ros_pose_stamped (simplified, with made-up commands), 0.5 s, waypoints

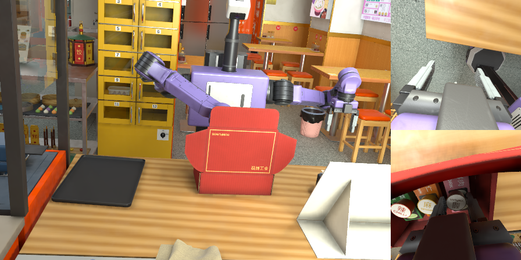R 495 -75 50, 0 0 -100, 5 -100 0, 48. L 247 460 164, 0 1 -100, 0 -100 -1, 94. Base. Camera 1809 -247 650, -94 7 -32, 4 100 8
right_pose: {position: {x: 0.4953, y: -0.0746, z: 0.0497}, orientation: {x: 1.000, y: 0.024, z: -0.001, w: 0.001}}
right_gripper: {position: 0.0476}
left_pose: {position: {x: 0.2466, y: 0.4601, z: 0.1640}, orientation: {x: -1.000, y: 0.000, z: 0.000, w: 0.003}}
left_gripper: {position: 0.0937}
base: {forward: 0.0000, left: 0.0000, turn_left: 0.000}

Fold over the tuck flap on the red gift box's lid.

right_pose: {position: {x: 0.4819, y: -0.0574, z: 0.1424}, orientation: {x: 0.999, y: 0.044, z: 0.000, w: 0.001}}
left_pose: {position: {x: 0.2466, y: 0.4600, z: 0.1640}, orientation: {x: -1.000, y: 0.000, z: 0.000, w: 0.003}}
base: {forward: 0.0000, left: 0.0001, turn_left: 0.000}
